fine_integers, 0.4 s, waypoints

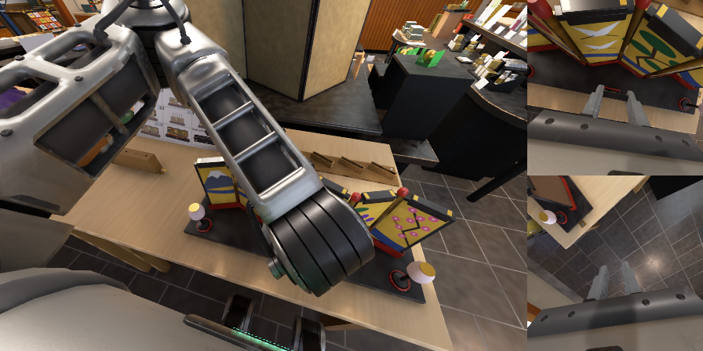R 390 -430 262, 0 0 -100, 91 -42 0, 24. L 273 -3 139, 44 1 -90, 0 -100 0, 39. Base. Head 16 48. Camera 116 22 463, 64 18 -74, 28 -96 0
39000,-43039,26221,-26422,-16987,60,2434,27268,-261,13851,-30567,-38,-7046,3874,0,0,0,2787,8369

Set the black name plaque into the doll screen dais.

39004,-43034,26206,-26421,-16984,61,2489,27268,-261,7051,-30584,-23,-7054,2877,30,0,1,2782,8366
